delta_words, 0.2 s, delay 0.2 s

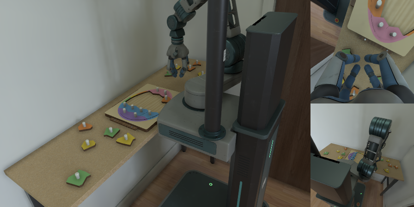R 75 569 1214, 0 100 -1, -57 0 82, 24, tips 0 -21 157, 21 0 157, 0 22 157, -21 0 157. Base. Camera 1454, -4 52 85, 100 8 0

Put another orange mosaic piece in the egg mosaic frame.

R right 49 down 1 away 104 cw 1 close 1i500500500m500500500r500500500 B500500500
